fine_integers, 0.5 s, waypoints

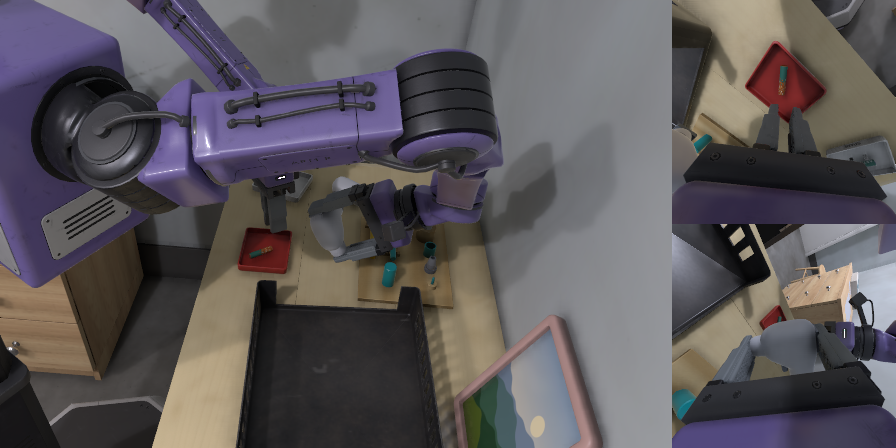R 363 -286 888, -37 77 -52, -9 53 84, 82. L 379 -160 827, -7 -17 -98, 46 87 -18, 18. Base. Camera -225 -663 1517, 64 40 -66, 58 -81 7
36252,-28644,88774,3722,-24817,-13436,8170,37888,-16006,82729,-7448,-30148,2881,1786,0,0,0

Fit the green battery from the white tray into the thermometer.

36276,-28635,88785,3722,-24818,-13439,7172,49094,-11264,85247,-16055,-27095,867,2386,-1,0,0
